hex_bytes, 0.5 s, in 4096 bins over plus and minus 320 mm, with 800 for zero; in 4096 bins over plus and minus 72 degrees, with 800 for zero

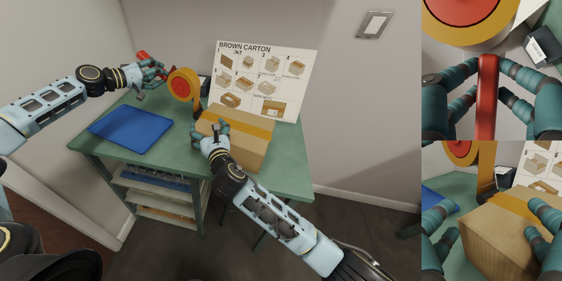R -11 379 427, -24 12 96, 97 -2 25, 77, tips 19 -47 131, 19 47 131, -19 47 131, -19 -48 131. L -177 277 605, 73 19 65, -44 86 24, 15, tips 19 13 130, 19 -18 131, -19 -18 132, -19 13 129. Base. Head 18 46. Camera 507, 0 72 70, 100 0 0

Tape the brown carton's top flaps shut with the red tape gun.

8008008008008008004D78008008008008008008008008008008008008428628178607FC72CFFF7FF80780280080080080080080080080B813800800800800800
